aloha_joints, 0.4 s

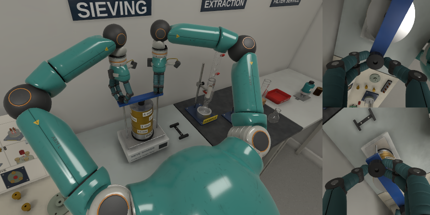R joints 163 58 -101 91 -47 94 90, 456 -86 328, 0 1 -100, -88 47 1, 23, tips 0 -21 145, 12 18 146, -12 19 146. L joints 146 55 -75 90 -59 107 -87, 454 74 327, 0 0 -100, -94 -35 0, 23, tips 0 20 145, 12 -20 146, -12 -20 146. Torso joints 361. Base. Camera -99 218 729, 67 -39 -63, -48 -88 4
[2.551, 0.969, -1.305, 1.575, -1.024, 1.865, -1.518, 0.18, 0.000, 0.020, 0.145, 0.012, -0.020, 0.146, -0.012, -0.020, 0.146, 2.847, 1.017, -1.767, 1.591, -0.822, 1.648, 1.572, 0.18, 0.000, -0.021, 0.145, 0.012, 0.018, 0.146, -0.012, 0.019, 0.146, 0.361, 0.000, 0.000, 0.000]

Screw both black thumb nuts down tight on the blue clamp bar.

[2.561, 0.972, -1.323, 1.577, -1.017, 1.854, -1.384, 0.25, 0.000, 0.025, 0.145, 0.012, -0.025, 0.147, -0.012, -0.025, 0.147, 2.848, 1.017, -1.769, 1.591, -0.821, 1.647, 1.581, 0.06, 0.000, -0.007, 0.140, 0.012, 0.011, 0.145, -0.012, 0.007, 0.142, 0.361, 0.000, 0.000, 0.000]
